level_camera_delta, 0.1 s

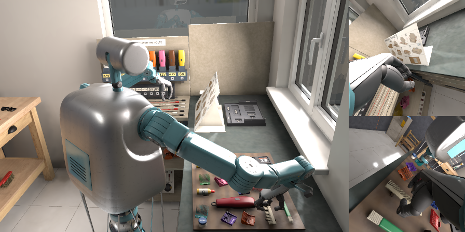R 332 849 854, 0 100 0, -100 0 3, 23, tips 16 21 106, 17 73 107, 6 43 75. L -78 611 1499, 0 100 0, -71 0 -70, 18, tips 15 -31 124, 21 -63 125, 4 -63 125. Base. Camera 878, -2 44 90, 100 5 0

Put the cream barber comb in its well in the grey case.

R500516501500500500499t500500500i500500500m500500500 L500500500500500500501t500500500i500500500m500500501 B500500500
